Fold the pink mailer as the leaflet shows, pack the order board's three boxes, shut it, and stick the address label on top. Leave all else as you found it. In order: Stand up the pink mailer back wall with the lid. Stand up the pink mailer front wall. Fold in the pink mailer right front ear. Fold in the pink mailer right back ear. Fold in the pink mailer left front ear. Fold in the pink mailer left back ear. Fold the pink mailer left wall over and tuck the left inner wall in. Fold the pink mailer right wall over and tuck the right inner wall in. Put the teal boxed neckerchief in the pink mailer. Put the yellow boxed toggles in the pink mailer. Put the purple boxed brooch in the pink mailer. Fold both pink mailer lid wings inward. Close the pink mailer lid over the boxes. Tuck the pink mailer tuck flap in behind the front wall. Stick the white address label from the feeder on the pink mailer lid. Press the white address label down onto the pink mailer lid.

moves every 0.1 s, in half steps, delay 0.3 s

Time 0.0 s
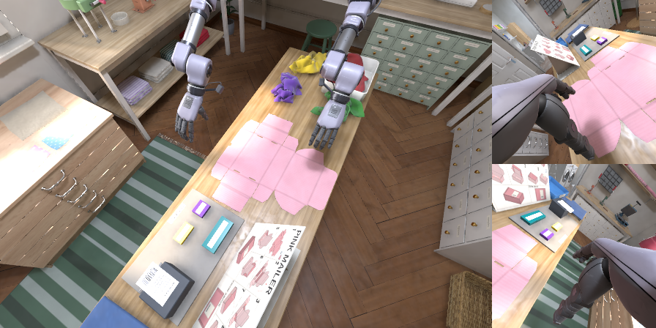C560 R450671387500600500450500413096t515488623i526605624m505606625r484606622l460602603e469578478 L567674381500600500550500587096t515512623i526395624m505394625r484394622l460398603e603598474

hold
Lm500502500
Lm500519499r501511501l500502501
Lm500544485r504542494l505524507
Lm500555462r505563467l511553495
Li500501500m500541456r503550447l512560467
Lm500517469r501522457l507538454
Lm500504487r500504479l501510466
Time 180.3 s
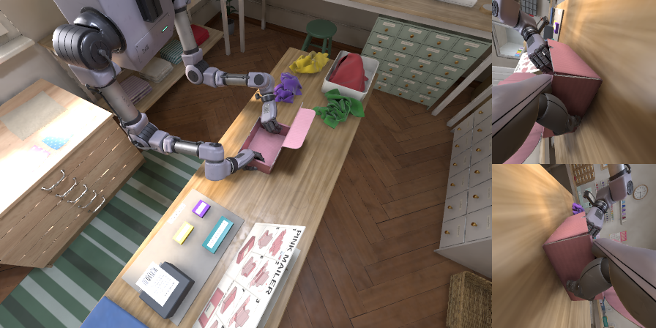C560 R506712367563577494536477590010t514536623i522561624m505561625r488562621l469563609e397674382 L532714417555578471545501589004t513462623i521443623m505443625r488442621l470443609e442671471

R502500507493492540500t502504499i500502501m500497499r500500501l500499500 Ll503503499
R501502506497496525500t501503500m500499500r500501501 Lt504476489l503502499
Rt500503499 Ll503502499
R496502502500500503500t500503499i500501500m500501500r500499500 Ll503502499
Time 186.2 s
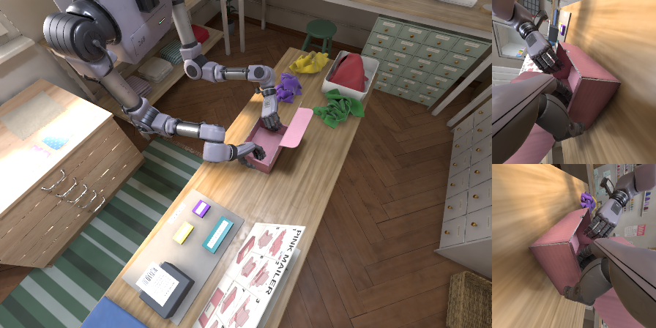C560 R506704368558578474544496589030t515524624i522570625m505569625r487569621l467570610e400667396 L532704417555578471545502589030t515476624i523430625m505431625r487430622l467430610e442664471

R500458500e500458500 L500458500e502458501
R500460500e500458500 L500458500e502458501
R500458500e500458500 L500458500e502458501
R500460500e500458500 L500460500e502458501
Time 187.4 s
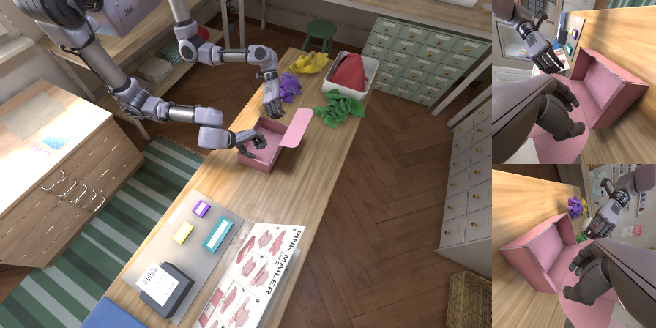C560 R506684368558578474544496590030t515524624i522570625m505569625r487569621l467570610e400645396 L532684417555578471545502589030t515476624i523430625m505431625r487430622l467430610e442642471

R500572500511494495500
R497598498518490493500
R496598495520488490500
R499580494519490491500
R499566494514492495500
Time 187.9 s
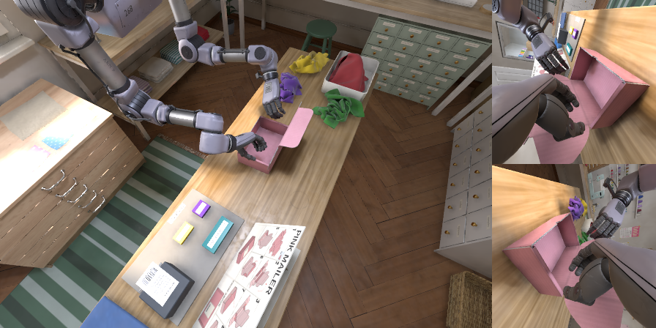C560 R506692368559578479542493590030t515524624i522569625m505569625r487569621l467570610e399646393 L532684417555578471545502589030t515476624i523430625m505431625r487430622l467430610e442642471

R500542497507494498500
hold
hold
hold
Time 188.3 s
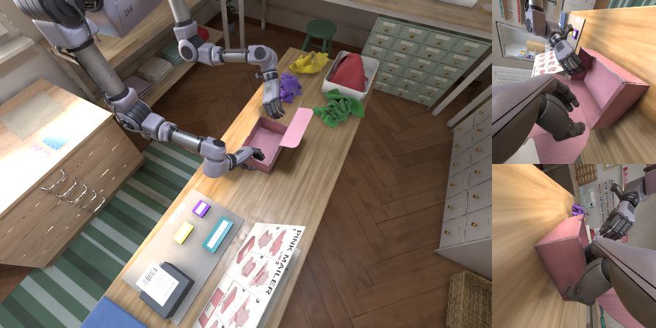C560 R506710368565576493535479591030t515524624i522569625m505569625r487569621l467570610e402645380 L532684417555578471545502589030t515476624i523430625m505431625r487430622l467430610e442642471

R500500500
hold
Rt500501500i500499500m500499500r500499500l500498500
Rt500504500i500496500m500496500r500496500l501495500
R500502500l501495500
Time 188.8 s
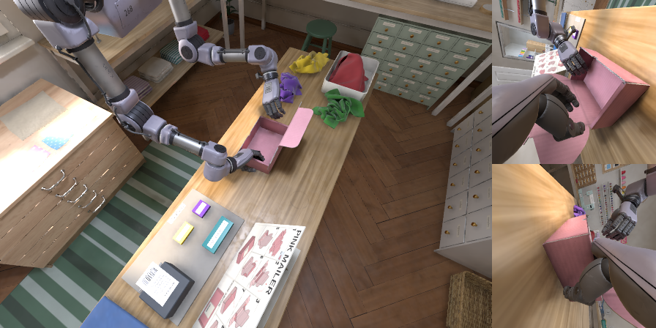C560 R506712368565576494534478591030t515524624i522569625m505569625r487569621l467570610e403645379 L532684417555578471545502589030t515476624i523430625m505431625r487430622l467430610e442642471

Rt500504500i500496500m500496500r500496500l501494499
Rt500504500i500496500m500496500r500496500l501493499
Ri500496500m500496500r500496500l501494500
Rt500503500i500496500m500496500r500496500l500501500
Rt500503500i500496500m500496500r500496500
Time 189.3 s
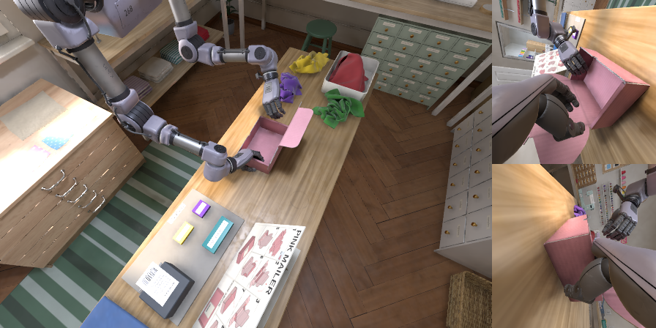C560 R506712368565576494534478591022t515528624i522566625m505565625r488565621l468565610e403645379 L532684417555578471545502589030t515476624i523430625m505431625r487430622l467430610e442642471

Rt500504500i500496500m500496500r500496500
Rt500504500i500496500m500495500r500496500
Rt500499500i500495500m500495500r500496500
Ri500495500m500501500r500501500
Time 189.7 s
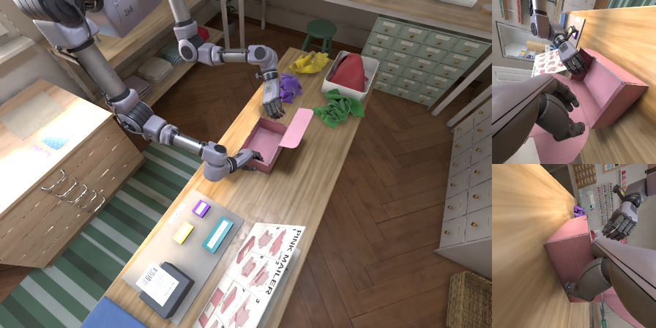C560 R506712368565576494534478591013t515532624i522561625m505560625r488560621l469562609e403645379 L532684417555578471545502589030t515476624i523430625m505431625r487430622l467430610e442642471

R500500500i500495500m500501500r500501500
Rt501503500i500499500m500499500r500499500
Rt502514496i500494497m500495498r500499500
Rt503525491i499489495m500492497r500497499l500499500
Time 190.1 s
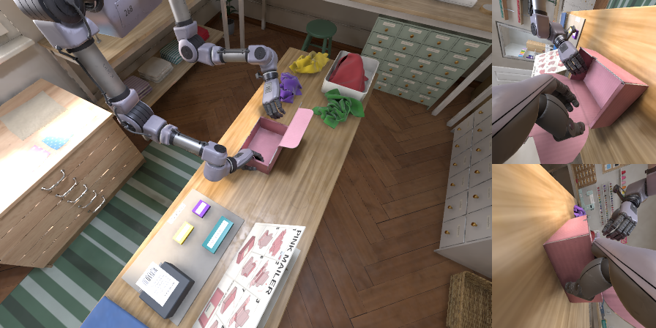C560 R506712368565576494534478591009t515532625i521556626m505556626r488558622l468563609e403645379 L532684417555578471545502589030t515476624i523430625m505431625r487430622l467430610e442642471

Rt503530487i499486493m500491496r500496499
Rt503528488
Rt504527488i499485493m500491496r500496498l500499500
R502500501r500495498
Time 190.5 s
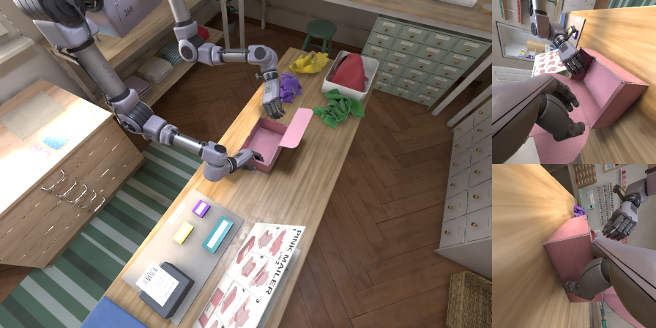C560 R506712368565576494534478591005t515535624i521554625m505555625r488558622l469563609e403645379 L532684417555578471545502589030t515476624i523430625m505431625r487430622l467430610e442642471

R500502500
R500502500r500496499l500499500
R500504500
R500514500501504498500
R497524500500504500500
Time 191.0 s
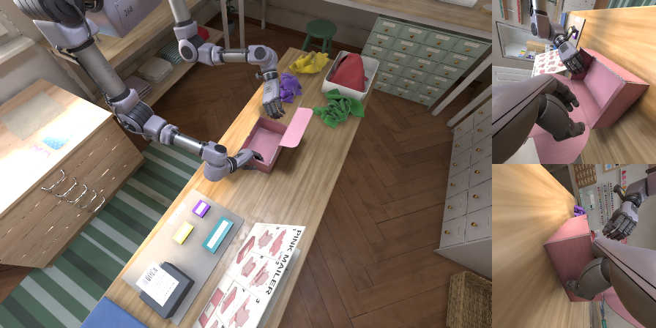C560 R506712368565576494534478592004t514536624i521554625m505555625r488557622l469562609e403645379 L532684417555578471545502589030t515476624i523430625m505431625r487430622l467430610e442642471

R495532504496502502500
R494540505492502504500
R494542508484506508500
R494544508475512511500
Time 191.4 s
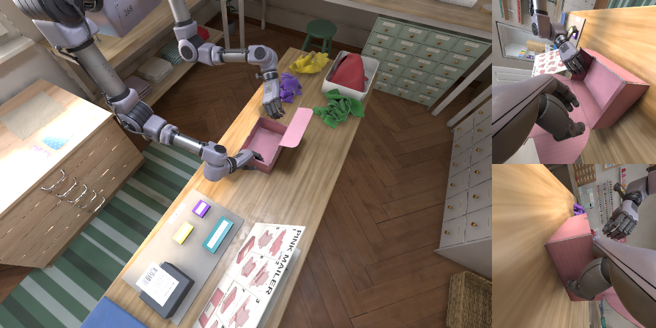C560 R506713368565576493535478591004t513536623i521554625m505555625r488558622l469562609e403645379 L532684417555578471545502589030t515476624i523430625m505431625r487430622l467430610e442642471

R495544511470514510500
R496502505504498498500
R496500499 L498500503
hold
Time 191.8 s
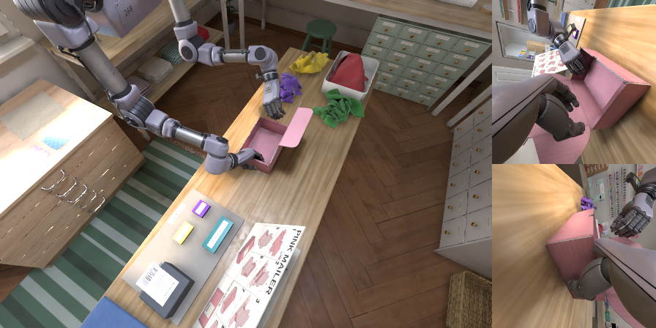C560 R506714368559578480542491590003t512537623i521555625m505556625r488557622l469561609e403645386 L532684417555578471545502589030t515476624i523430625m505431625r487430622l467430610e442642471

hold
hold
R499502502t504520493i499489496m500493497l500499500
Rt501507498i500496499m500497499r500499499
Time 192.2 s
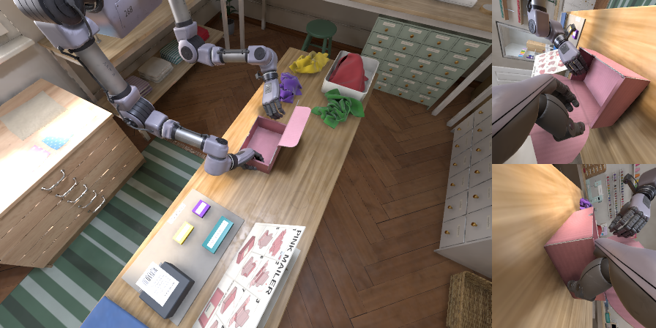C560 R506713368560578485540487591004t512536623i521554625m505555626r488557622l469561609e403645385 L532684417555578471545502589030t515476624i523430625m505431625r487430622l467430610e442643471

Rt500499500i500501500m500500499r500501500l500501500
Rm500501500
Rt501500500r500501500l500502500
Rt501500500i500501500m500501500r500501500l500502500
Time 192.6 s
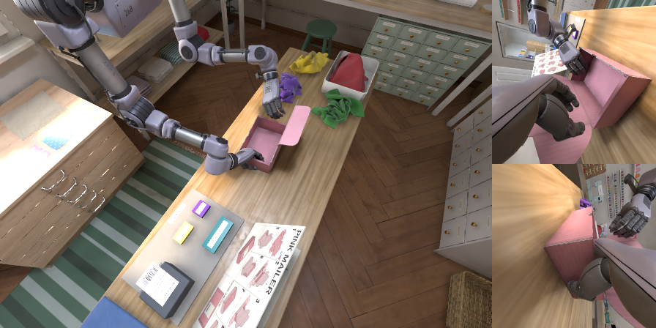C560 R506713368561578485540487591005t511535623i521555625m505556626r488558622l469561609e403645385 L532684417555578471545502589030t515476624i523430625m505431625r487430622l467430610e442642471

Rt501498500i500503500m500503500r500503500l499504500
Rt501493500i501509500m500508499r499507500l499506500
Rt503488500i501511500m500511499r499508500l498509500
Rt502488501i501513501m500512500r499508500l498510500
Rt502488501i501512500m500511500r499509500l498510500
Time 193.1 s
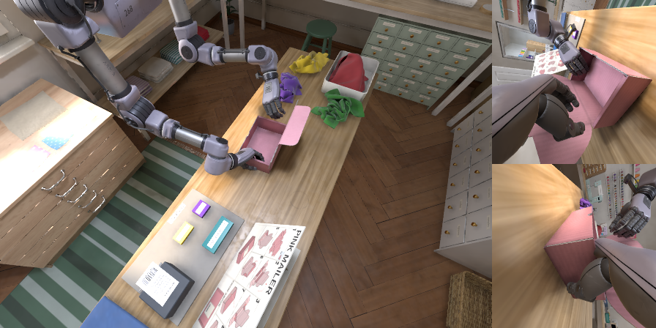C560 R506713368561578485540487591010t512533623i521557625m505558626r488560622l468564609e403645385 L532684417555578471545502589030t515476624i523430625m505431625r487430622l467430610e442642471

Rt501489501i501511500m500511500r499512500l498508500
Rt501493500i501508500l499506500
Rt500498500
Rl500501500
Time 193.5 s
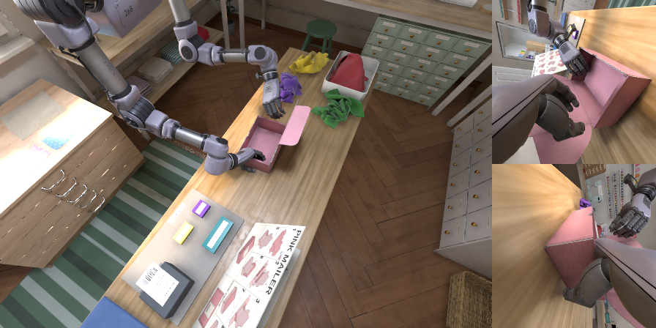C560 R506713368560578485540487591037t514520624i523572626m505572626r487570622l466576609e403645385 L532684417555578471545502589030t515476624i523430625m505431625r487430622l467430610e442642471

Rl500499500
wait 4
R499496502
R498468503493504502500
R495436506485510507500
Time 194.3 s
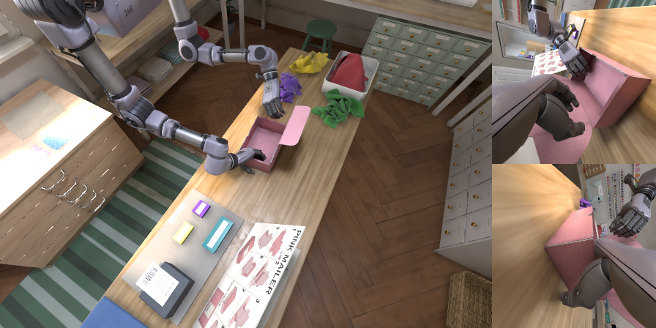C560 R506713368560578485540487591050t515514624i523579626m505579625r486579622l465580609e403645385 L532684417555578471545502589030t515476624i523430625m505431625r487430622l467430610e442642471

R495408506493510510500
R495398504503506510500
R498432496
R500472497502502501500
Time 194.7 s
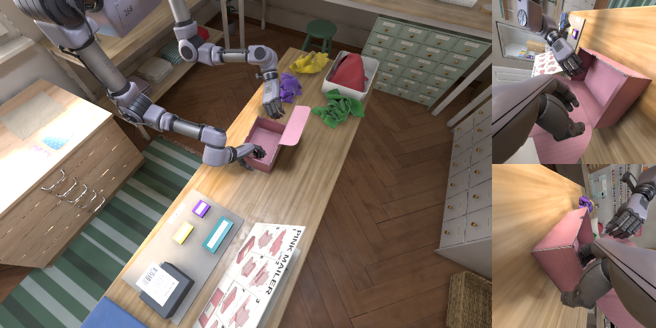C560 R505704369557579478544493590050t515514624i523579626m505579625r486579622l465580609e401646390 L532684417555579471545502589030t515476624i523430625m505431625r487430622l467430610e442642471

hold
hold
hold
hold
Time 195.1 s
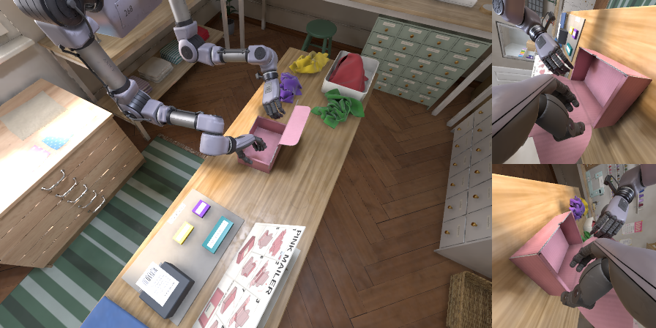C560 R504693369554582478546493588050t515514624i523579626m505579625r486579622l465580609e399645394 L532684417555578471545502589030t515476624i523430625m505431625r487430622l467430610e442642471

R477466483507510508500t500497500i500503500m500503500r500504500l499503500
R456436463515524513500t500493500i501507500m500507500r499507500l499506500
R446450438519540514500t500490500i501509500m500510500r499510500l498508500
R445478423522552511500t500489500i501511500m500511500r499510500l498508499
R445492415521558508500t500489500i501511500m500511500r499511500l498508498
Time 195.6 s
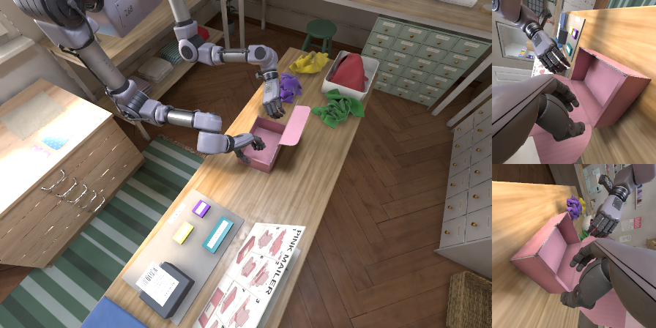C560 R501688367550584479551491586053t515513624i524581626m505581625r486581622l465582609e398646394 L532684418555578471545502589030t515476624i523430625m505431625r487430622l467430610e442642471

R445494413521560508500t500489500i501510500m500511500r499511500l498508497
R448494415521560508500t500489499i501509500m500511500r499510499l498507497
R451496415521560508500t500490499m500510500r499510499l498507497
R462502410519558509500i501506499l499506497
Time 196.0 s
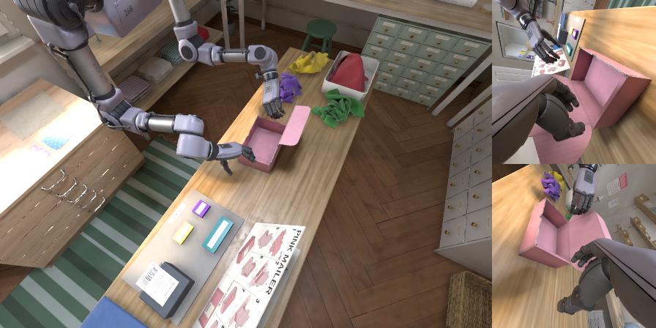C560 R488683350534591477580485558081t515499625i525595626m505595625r485595622l462592608e385646384 L532684417555579471545502589030t515476624i523430625m505431625r487430622l467430610e442642471

R472508406519556509500
R479512403520556507500
R481514404520554507500
R479516403519556509500
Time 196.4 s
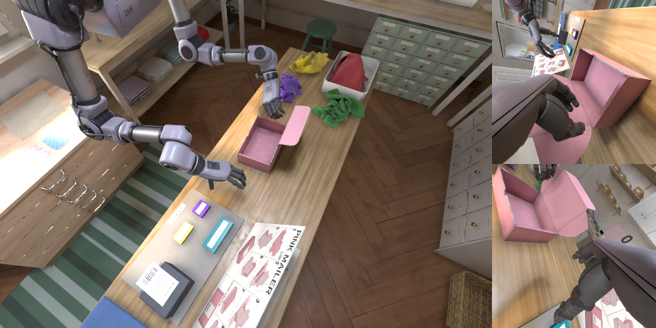C560 R478683331518596480598485516096t515489623i526604625m505606626r484606621l461600604e374642371 L532684417555579471545502589030t515476624i523430625m505431625r487430622l467430610e442642471

R479514403519554509500
R479514403519554509500
R480514409517550507500
R487508446509532504500
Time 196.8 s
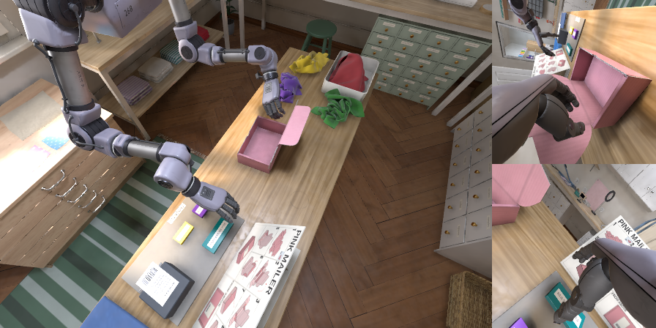C560 R473686311507599490596491474096t515488623i526604625m505606626r484607621l460602603e374639359 L532684417555578471545502589030t515476624i523430625m505431625r487430622l467430610e442642471

R496504482503512502500
hold
hold
hold
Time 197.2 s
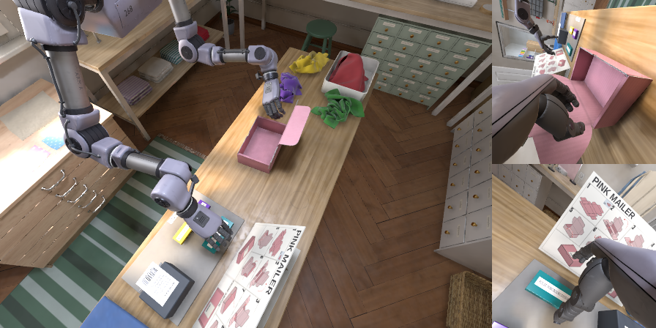C560 R470688296501600500584499446096t515488623i526604625m505606626r484607621l460602603e378635349 L532684417555578471545502589030t515476624i523430625m505431625r487430622l467430610e442642471

hold
Rr500499501
Rr502483501l501495503
Rr504450489l506470506
Rr505437459l512442488
Rr503456450l511444458
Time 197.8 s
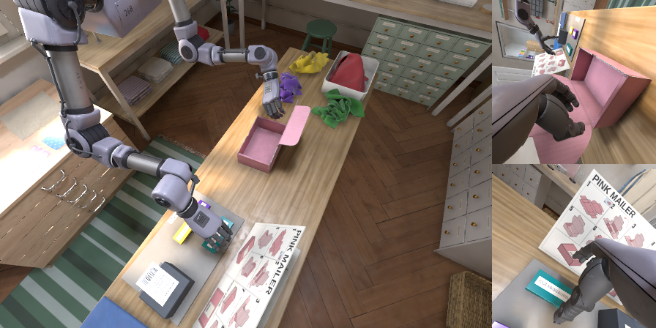C560 R470688296501600500584499446096t515488623i526604625m505606626r484607622l460602603e378635349 L532684417555578471545502589030t515476624i523430625m505431625r487430622l467430610e442642471

Rr501483462l505470452
Rr500498484l501495470
Rr500499493l500500492
Rr500501495l500500497
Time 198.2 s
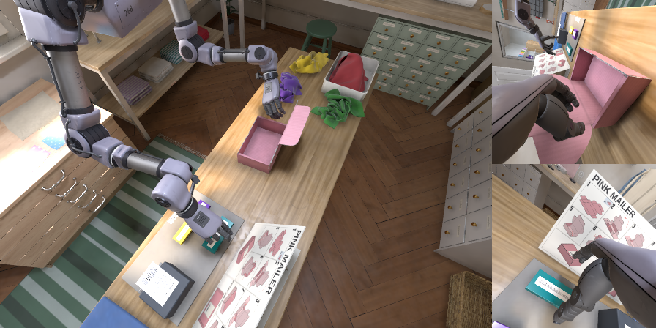C560 R470688296501600500584499446096t515488623i526604625m505606626r489541586l472543591e378635349 L532684417555578471545502589030t515476624i523430625m505431625r487430622l467430610e442642471

hold
hold
hold
hold
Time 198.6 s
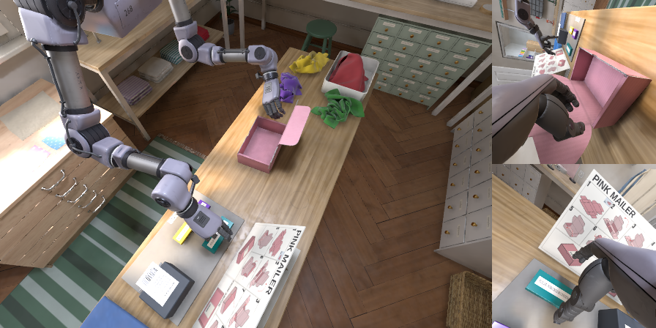C560 R470688296501600500584499446096t515488623i526604625m505606626r489539568l473537561e378635349 L532684417555578471545502589030t515476624i523430625m505431625r487430622l467430610e442642471

hold
R498538499t500508502i500498501m500498500
R497576498t500511502i499494501m500494500
R499586502i499491500m500491500
R499574502t500505500i499494500m500489500
R500560500t500503500m500496500
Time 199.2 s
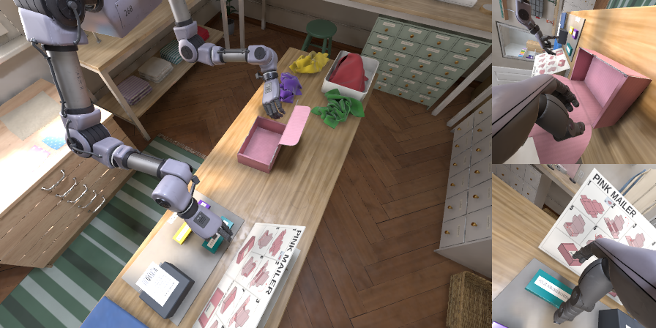C560 R469694295500600500584500446096t515492624i526603625m505605626r489540566l473537559e381637352 L532684417555578471545502589030t515476624i523430625m505431625r487430622l467430610e442642471

R500550500i500498500m500496500
R500536500t500506501i500496500m500497500r500500499
R498522499t500501500i500501500m500499500r500500499
R498510499t500501500i500501500m500499500r500500501
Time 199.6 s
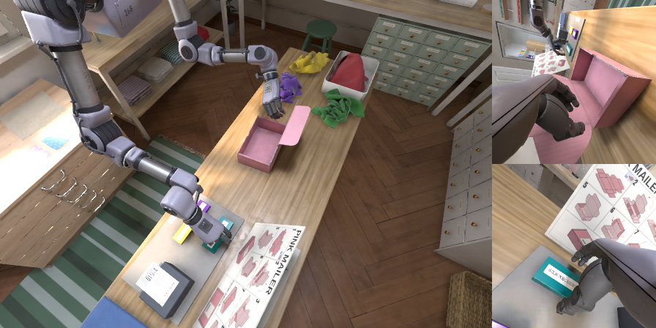C560 R469707296501600500584499446081t515499624i525595626m505595626r489540566l473537559e385639355 L532684417555578471545502589030t515476624i523430625m505431625r487430622l467430610e442642471

Rt500508500i500496500m500495500r500500499l500500499
Rt501512500i499493500m500494499r500500497l500500497
hold
Rt501511500i500495500m500495500r500500497l500500497
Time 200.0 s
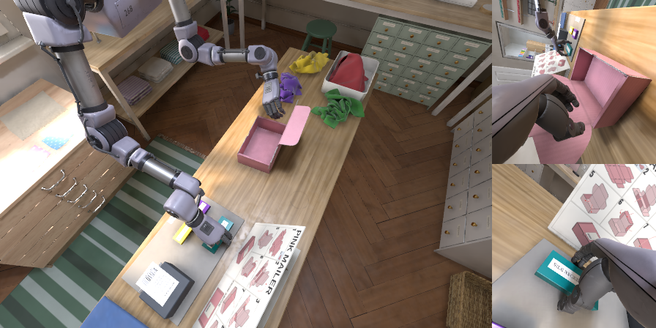C560 R469713296501600500584499446076t515502625i525594626m505593625r489540566l473537559e388639356 L532684417555578471545502589030t515476624i523430625m505431625r487430622l467430610e442642471

Rt501514499i500494500m500494500r500500497l500500498
R503502500t501514499i500494500m500494500l500500498
Rt501514498i500493499m500493499r500500497l500500498
Rt500513498i499492499m500492499r500501497l500501498
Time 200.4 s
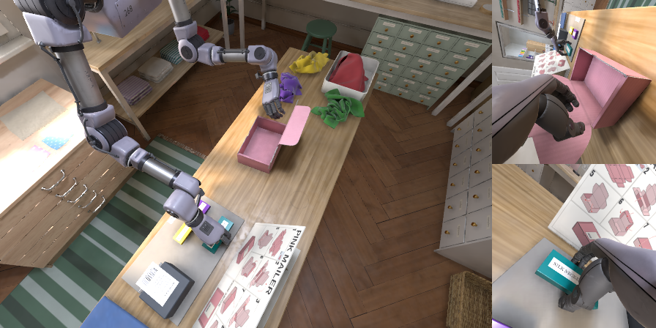C560 R469713296500600500584500446065t515507625i524587626m505587625r489540563l473538556e388639356 L532684417555579471545502589030t515476624i523430625m505431625r487430622l467430610e442642471

Rt500513498i499492499m500492499l500501498
Rt500514498r500501498l500501498
Rm500493499r500501498
Rt501515498l500501499
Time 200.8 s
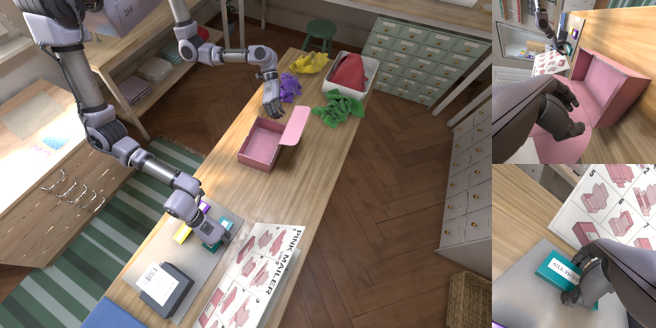C560 R469713296500600500584500446051t515515624i524581625m505581625r489540559l473538554e388639356 L532684417555578471545502589030t515476624i523430625m505431625r487430622l467430610e442642471

Rr500501499l500501499
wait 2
R500472500
R500440500
R500416497
R498402499
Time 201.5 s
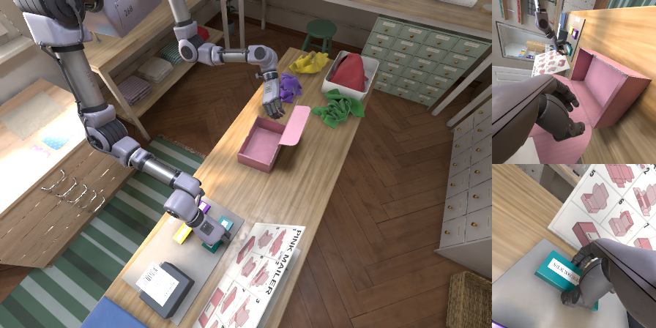C560 R469713296500600500584500446050t515515624i523580625m505580625r488542556l472540551e388639356 L532684417555578471545502589030t515476624i523430625m505431625r487430622l467430610e442642471

R492406504
R484422508
R488454506
R496484502
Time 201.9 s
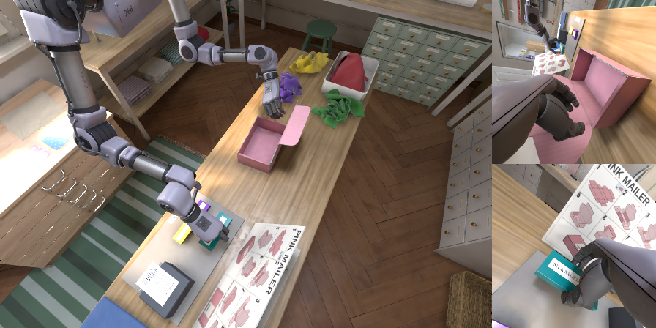C560 R469696296501600499584499446050t515515624i524580625m505580625r488542556l472540551e380637352 L532684417555578471545502589030t515476624i523430625m505431625r487430622l467430610e442642471

hold
hold
hold
hold
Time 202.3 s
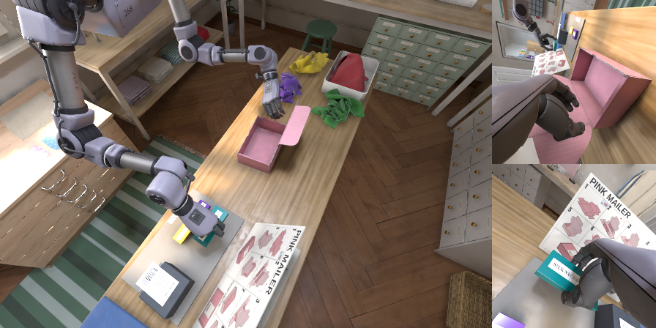C560 R467685297501600500584499446050t515515624i524580625m505580625r488542556l472540551e374634348 L532684417555579471545502589030t515476624i523430625m505431625r487430622l467430610e442642471

hold
R501500498
hold
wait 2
B497502504
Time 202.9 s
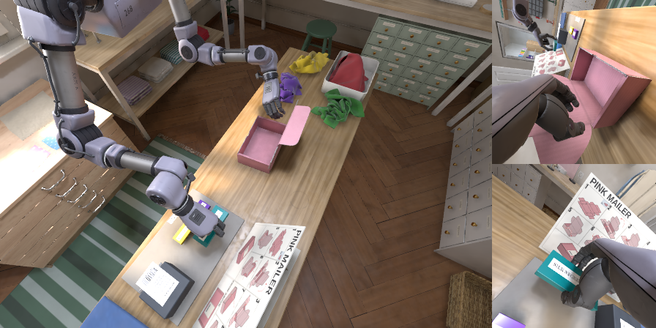C560 R467685297501600500584499446050t515515624i524580625m505580625r488542556l472540551e374634348 L532684417555578471545502589030t515476624i523430625m505431625r487430622l467430610e442642471

B488508515
B476516531
B464523545
B455528557
B450531562
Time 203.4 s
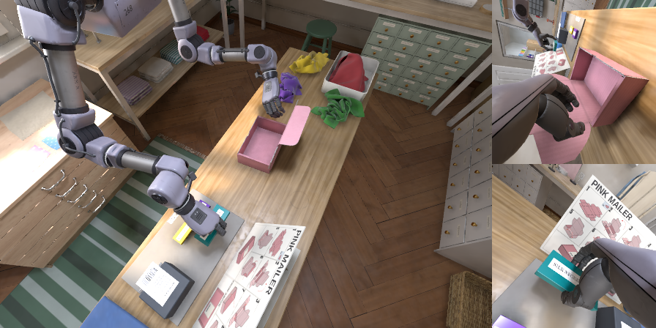C560 R469685299501600499585499448050t515515624i524580625m505580625r488542556l472540551e375634349 L531684421555578472544502590030t515476624i523430625m505431625r487430622l467430610e440642474

B451530561
B455527556
L502500494 B462523548
R500498497 B474517534
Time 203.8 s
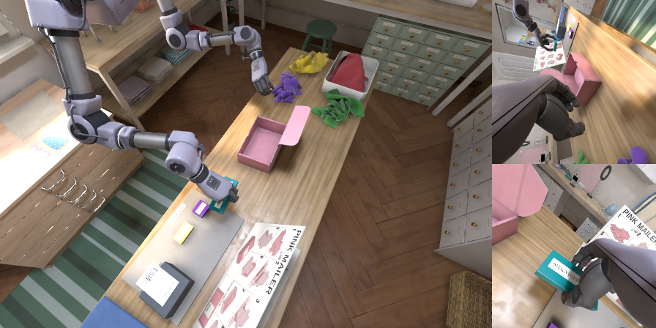C560 R477686329501600500593499462050t515515624i524580625m505580625r488542556l472540551e377634363 L520684459559579481529502596030t515476624i523430625m505431625r487430622l467430610e422642496

B487509517
hold
hold
hold
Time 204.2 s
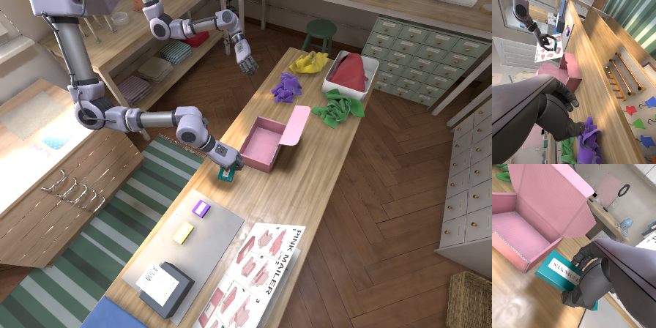C560 R480686357500600500597500476050t515515624i523580625m505580625r488542556l472540551e377634375 L503685492561579489515502599030t515476624i523430625m505431625r487430622l467430610e402642514

hold
hold
hold
R523502527500504500500
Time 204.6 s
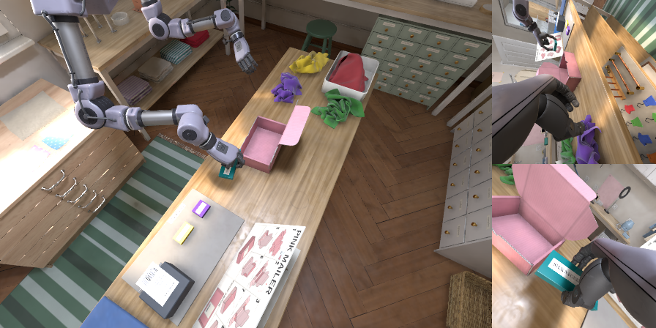C560 R481685357501600500597499476050t515515624i524580625m505580625r488542556l472540551e376634376 L504684492561578490514502599030t515476624i523430625m505431625r487430622l467430610e401642514

R545504553500508500500
R558504570500512500500
R558504567500512500500
R556504563500510500500
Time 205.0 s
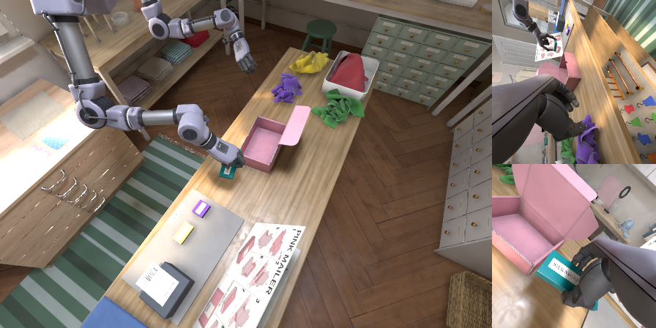C560 R482686358501600500597499475050t515515624i524580625m505580625r488542556l472540551e378635378 L503684492561579490514502599030t515476624i523430625m505431625r487430622l467430610e401642514

R557504564500510500500
R556502566500510500500t502515499i500493500m500492499r500501500l500501500
R554502565499510502500
R553504563499510502500
